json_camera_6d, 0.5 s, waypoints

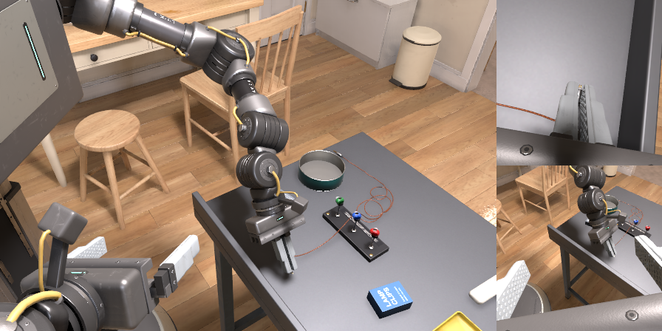R -121 94 482, 26 -24 94, 96 -6 -28, 110. L 85 206 876, 30 94 13, -84 33 -44, 5. Camera 778, 0 -75 -67
{"right": {"position": [-0.121, 0.094, 0.482], "rotation": [-0.126, -0.969, -0.211, 0.958, -0.064, -0.280], "gripper": 0.110}, "left": {"position": [0.085, 0.206, 0.876], "rotation": [0.455, -0.023, -0.890, -0.837, 0.330, -0.437], "gripper": 0.005}}

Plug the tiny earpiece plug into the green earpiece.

{"right": {"position": [-0.121, 0.094, 0.482], "rotation": [-0.126, -0.969, -0.211, 0.958, -0.064, -0.280], "gripper": 0.110}, "left": {"position": [0.104, 0.150, 0.862], "rotation": [0.848, -0.135, -0.512, -0.479, 0.215, -0.851], "gripper": 0.000}}
